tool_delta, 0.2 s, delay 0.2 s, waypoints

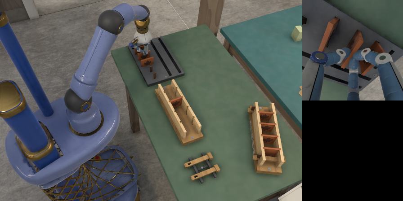R -55 1087 1128, 0 100 0, -37 0 93, 3, tips 0 -12 145, 6 6 143, -5 6 143. Base. Camera 1153, -1 81 59, 100 1 0

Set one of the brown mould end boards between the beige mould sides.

R499494467500500500512t500523486i479485482m520486483 B500500500
